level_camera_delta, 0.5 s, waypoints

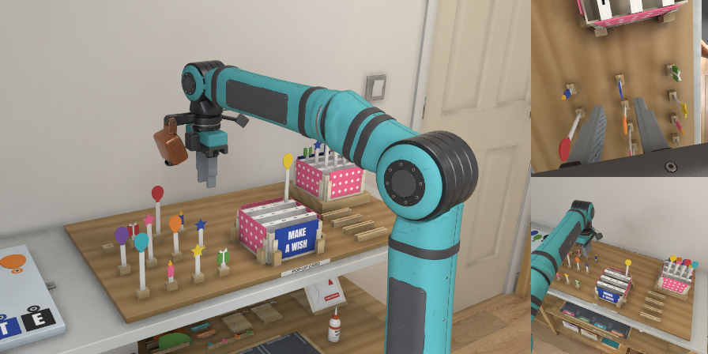R -117 454 1191, 1 100 0, 57 0 -82, 32. Base. Camera 654, 1 35 94, 100 -4 0

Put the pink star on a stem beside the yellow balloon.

R386551427500504501503 B500500500
